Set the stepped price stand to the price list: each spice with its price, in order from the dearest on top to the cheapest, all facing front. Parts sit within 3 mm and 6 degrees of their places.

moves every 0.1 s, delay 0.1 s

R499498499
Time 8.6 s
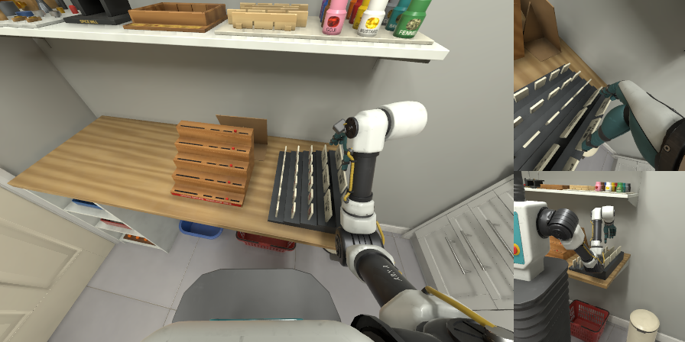C550 R569600353500600500499500600096t515488623i521606624m504606625r487607622l472604602e566616284 E500548

hold
Ri501500500r500489501l500498501
Ri502500500m501500500r500458494l502476507
Rm502500500r502436467l506446496
Rm502500500r503447447l507438468
Ri501500500r502475452l504460454
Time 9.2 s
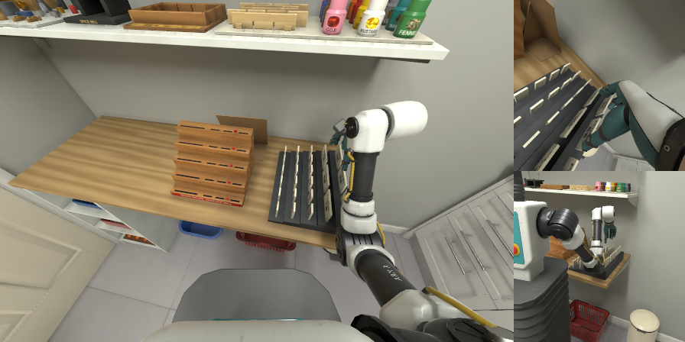C550 R569600353500600500499500600096t515488623i523605624m505606625r488552605l476565606e566616284 E500548

hold
Rl501500485
Rr500500498l501500497
R498495499l501500498
R498488499e502490499
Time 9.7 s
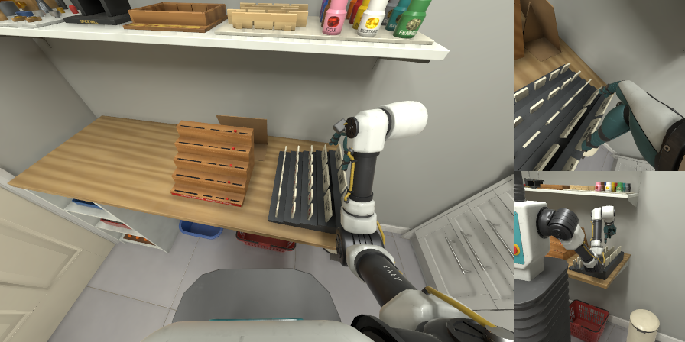C550 R570600353500600500500500600096t515488623i524605624m506606625r490540567l479539563e566616284 E500548

R499479499l500500498e502481498
R499472499l500500498e502474498
R499472498e501474499
R498475499e501476498
R499477499e502477497
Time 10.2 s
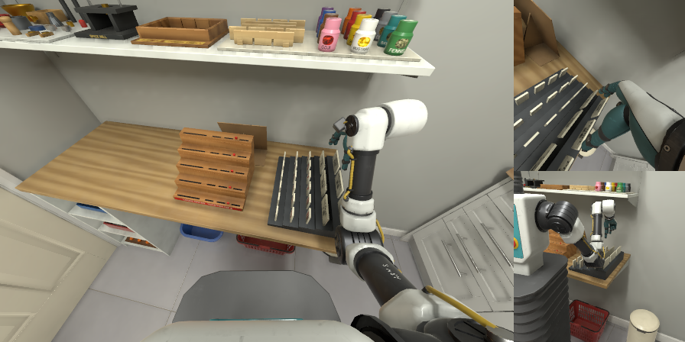C549 R569598355500600501500499600096t515488623i524605624m506606625r490540567l478539560e565613287 E500548

R499479499e502478496
R499483499e502481493
Re502489493
hold
hold
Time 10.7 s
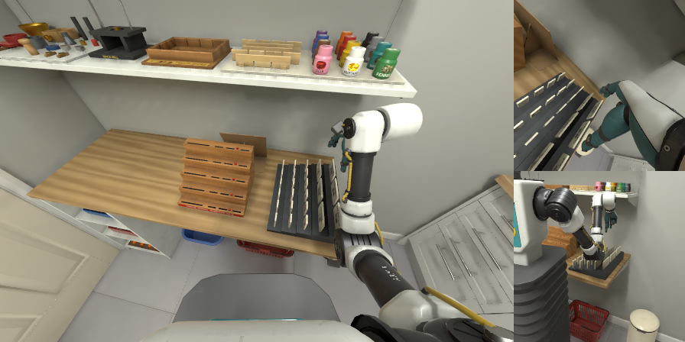C548 R569600356500600500500499600096t515488623i524605624m506606625r490540567l478539560e565616286 E500548

hold
hold
hold
B499499503
B498497510
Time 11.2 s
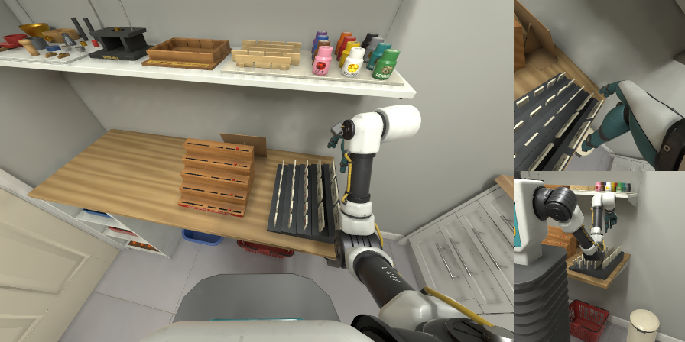C548 R569601356500600500499500600096t515488623i524605624m506606625r490540567l478539560e565616286 E500548

B496493522
B493490534
B491487544
B489483554
B488480563
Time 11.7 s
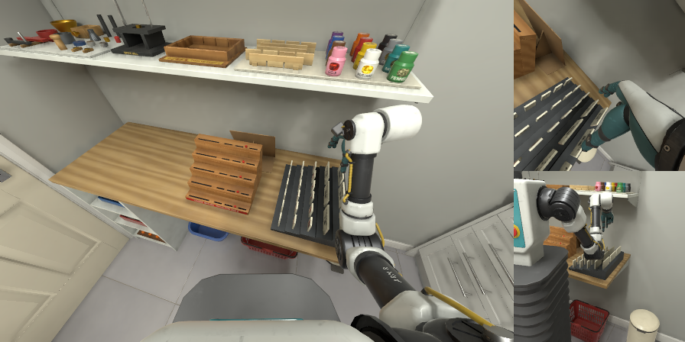C548 R570601356500600500499500600096t515488623i524605624m506606625r490540567l478539560e566616285 E500548

B487478569
B486477573
B485476576
B486476578
B486476578
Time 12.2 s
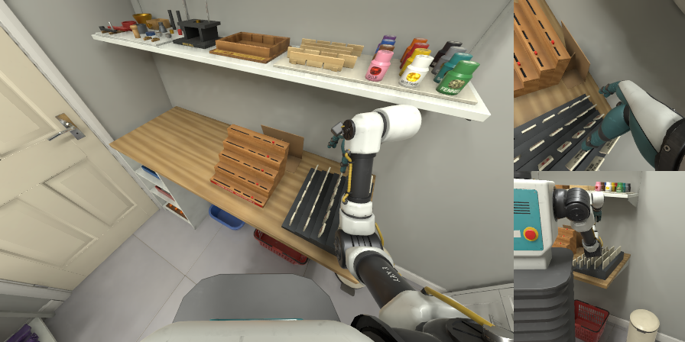C548 R570601356500600500500500600096t515488623i524605624m506606625r490540567l478539560e565616286 E500548

B486476576
B486477572
B487480566
B489482558
B490485550
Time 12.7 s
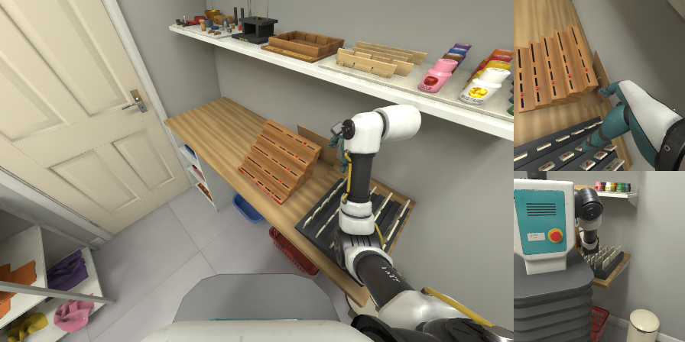C548 R569601356500600500500500600096t515488623i524605624m506606625r490540567l478539560e564616286 E500548

B492488541
B494491530
B497494518
B499498507
hold
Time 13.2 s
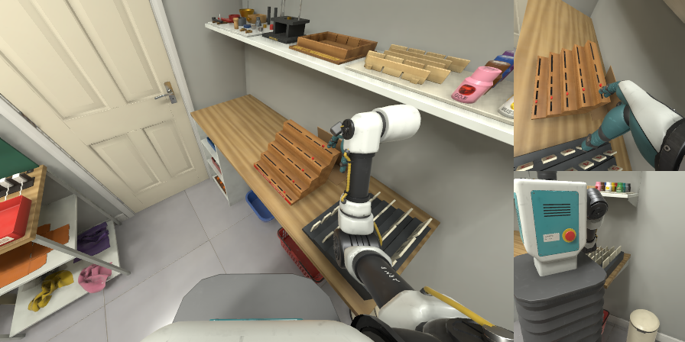C548 R569601356500600500499500600096t515488623i524605624m506606625r490540567l478539560e564616286 E500548

hold
hold
hold
hold
E490499
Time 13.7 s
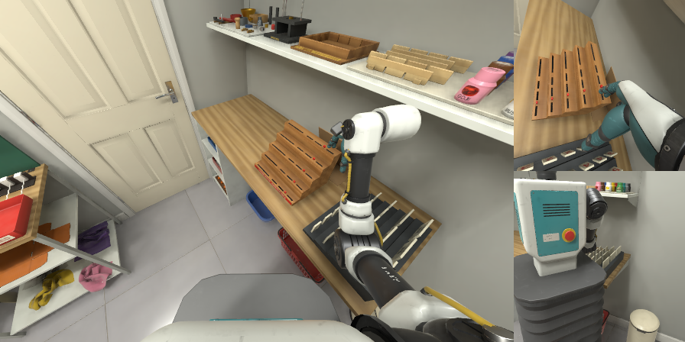C548 R569601356500600500499500600096t515488623i524605624m506606625r490540567l478539560e565616286 E500548

E466498
E433496
E401494
E381493
E377493
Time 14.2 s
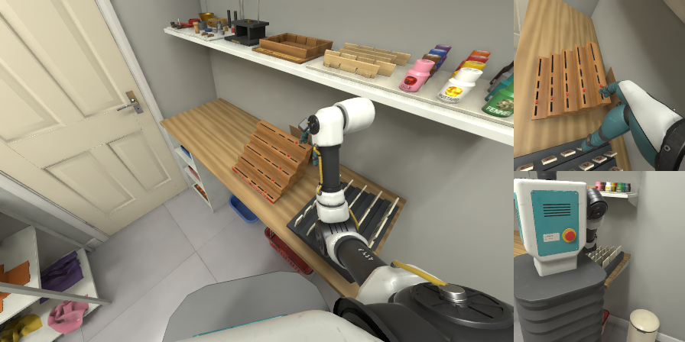C548 R539601368500600500477500597096t515488623i524605624m506606625r490540567l478539560e551616299 E487548

E391494
E421495
R499498498
hold
hold
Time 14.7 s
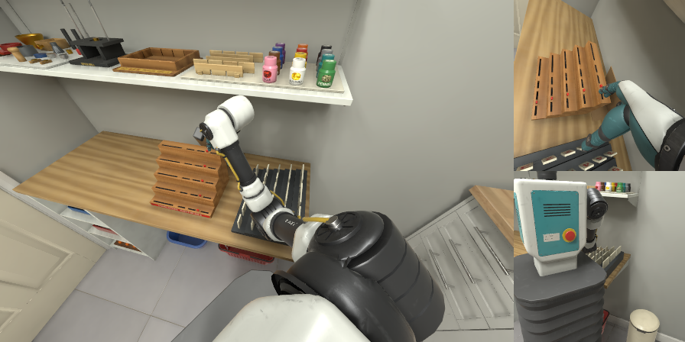C546 R466601368500600500431500573096t515488623i524605624m506606625r490540567l478539560e510617314 E457546

hold
hold
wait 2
R502501499t500510501i500486501m500489500
R505506499500501500500t500512501i500485501m500488500
R511513500498503501500t500513501i500487500m500488500
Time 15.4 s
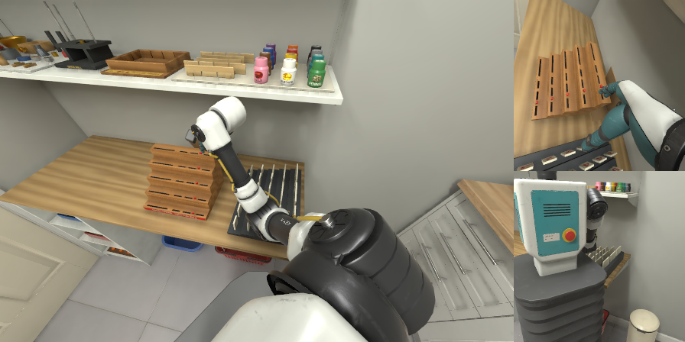C546 R463602367500600500430500571096t515489624i524602625m506604625r490540567l478539560e509617314 E455546

R517518502496505502500t500512500i500489500m500488500
R525524506494508503500t500513500i500488500m500488500
R532528511492512505500t500512500i500488500m500488500
R536528520490516507500t500512500i500496500m500488500
R537525528487518508500t500504500i500495500m500495500
